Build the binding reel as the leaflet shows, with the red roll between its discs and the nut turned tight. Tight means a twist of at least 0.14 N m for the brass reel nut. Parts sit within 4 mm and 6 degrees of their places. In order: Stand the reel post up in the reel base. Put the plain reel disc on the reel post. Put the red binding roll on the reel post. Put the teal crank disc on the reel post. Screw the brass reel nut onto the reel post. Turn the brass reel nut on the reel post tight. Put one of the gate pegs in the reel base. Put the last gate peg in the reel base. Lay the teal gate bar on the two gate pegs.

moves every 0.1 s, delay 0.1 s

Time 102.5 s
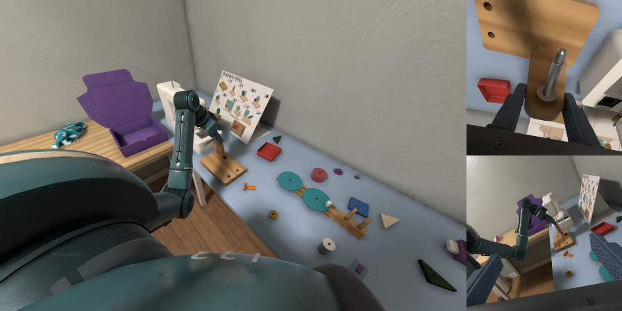C543 R594543268430507571570526566110e602589182 L479595382533588533431499572045e456599309 E532543

L508503507498500503500
L510505510498500504500
L510506510498500503500
L509507508498500503500
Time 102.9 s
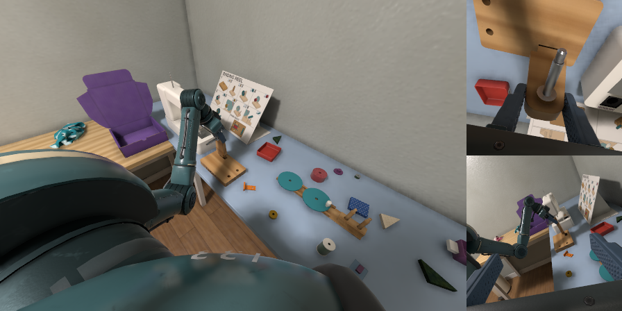C543 R594543268430507571570526566110e602590182 L482597385530590531431499572045e457597312 E532543

L506506505
L503504503
hold
L500501500499500500500
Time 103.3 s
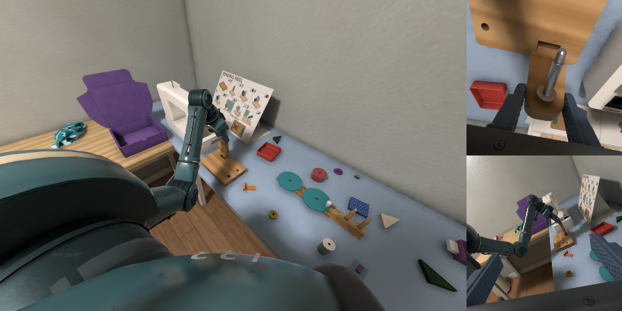C543 R594543268430507571570526566110e602590182 L485599387528592529431498572045e459595313 E532543

hold
hold
hold
L499502499
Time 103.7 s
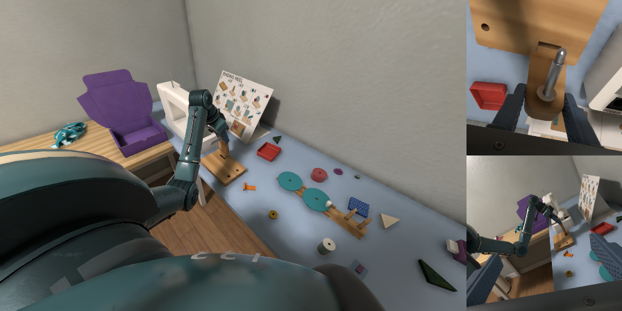C543 R594543268430507571570526566110e602590182 L485599387528592528431499572045e459595314 E532543

L499504499501500500500
L500505499
L500505500
L500506500
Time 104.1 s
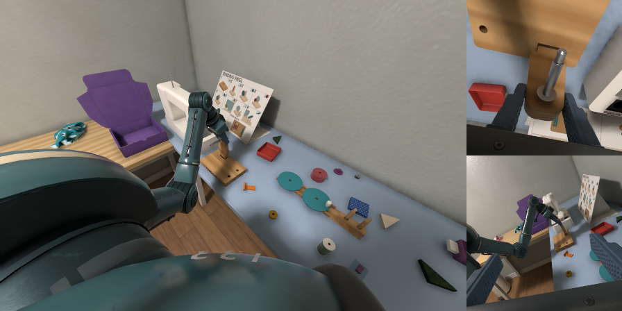C543 R594543268430507571570526566110e602590183 L485601387528591529431498572045e458596313 E532543

L500509500
L500500500
hold
L501500501
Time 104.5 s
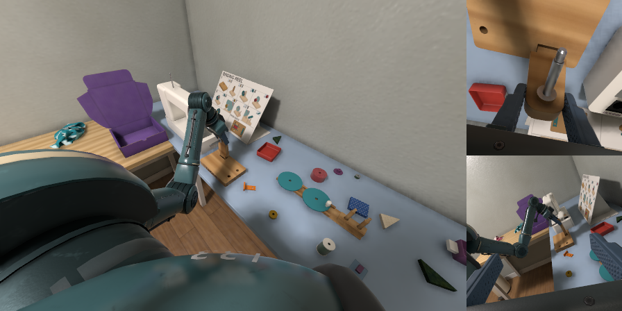C543 R594543268430507571570526566110e602590183 L485601387528591529431498572045e458596313 E532543

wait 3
L500501500
L501503500
L501505500
L501508500
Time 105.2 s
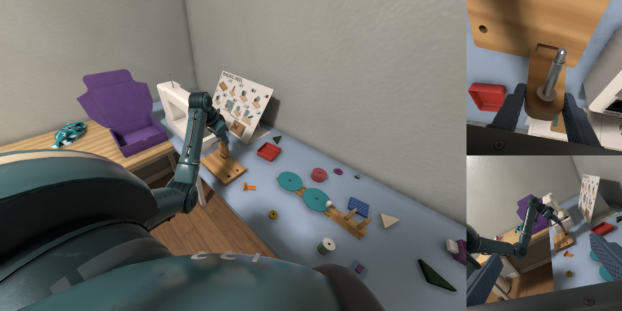C543 R594543268430507571570526566110e602590183 L485601387528591529431498572045e459596313 E532543

L501510500
L500501501
L501501501
hold
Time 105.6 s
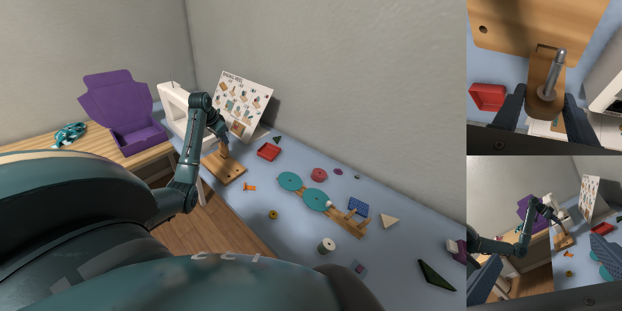C543 R594543268430507571570526566110e602590182 L485601387528591529431498572045e459596312 E532543

hold
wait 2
L501499499
L501497499
L500495500
